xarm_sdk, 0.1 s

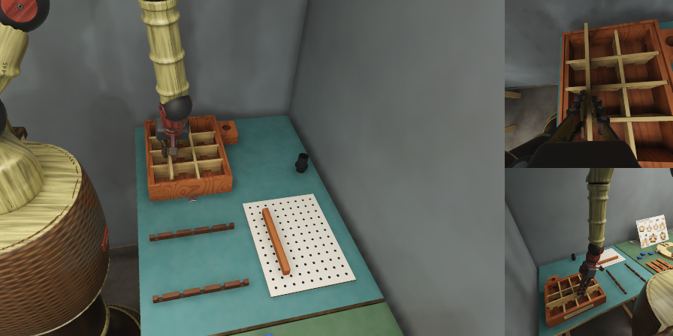R 347 350 956, -14 43 -89, 99 10 -11, 8. Base. Camera 432 -581 1743, 15 72 -68, 99 -14 8
arm.set_servo_cartesian([347.4, 349.9, 955.6, -173.0, -26.0, 92.8])
arm.set_gripper_position(54)
base.move(0.0, 0.0, 0.0)

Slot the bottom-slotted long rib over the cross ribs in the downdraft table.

arm.set_servo_cartesian([346.8, 349.8, 948.8, -173.1, -26.0, 93.0])
arm.set_gripper_position(0)
